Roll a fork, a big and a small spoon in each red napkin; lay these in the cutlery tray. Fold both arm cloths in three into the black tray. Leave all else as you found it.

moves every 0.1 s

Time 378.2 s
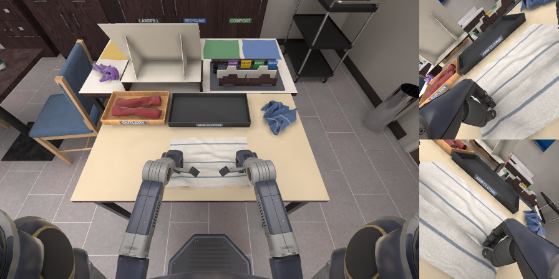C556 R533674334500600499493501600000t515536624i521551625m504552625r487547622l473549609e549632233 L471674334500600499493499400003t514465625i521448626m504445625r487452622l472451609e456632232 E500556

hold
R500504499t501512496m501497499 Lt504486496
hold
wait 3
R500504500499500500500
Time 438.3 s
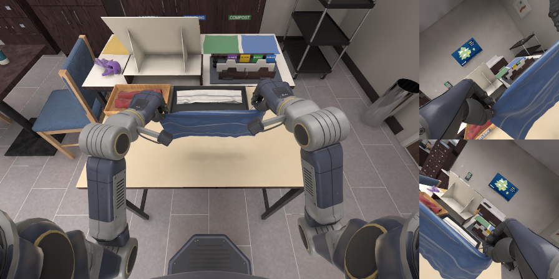C556 R537598351490588547482452586000t515541625i522551626m504550626r487547622l473549609e573629268 L466607350510588547482548414000t515463625i522449626m503451626r487453621l472451610e445633256 E500556

B484500500
hold
hold
L500503506
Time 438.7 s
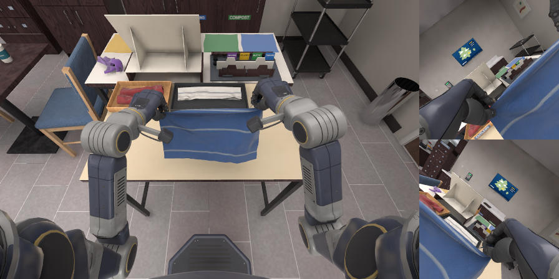C556 R537599352490588546482453586000t515541625i522551626m504550626r487547622l473549609e573629268 L466608351510588546483547414000t515463625i522449626m503451626r487453621l472451610e444633255 E500556

hold
hold
hold
hold
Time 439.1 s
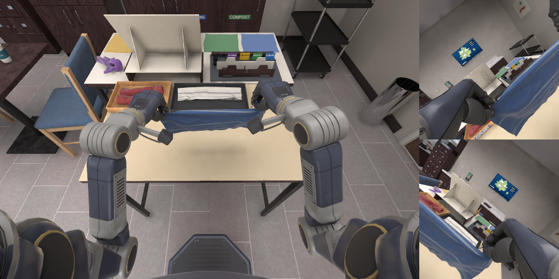C556 R537598351490588547482452586000t515541625i522551626m504550626r487547622l473549609e573629268 L466607350510588546483547414000t515463625i522449626m503451626r487453621l472451610e445633256 E500556

hold
hold
R500500499500500500500 L500500499
hold
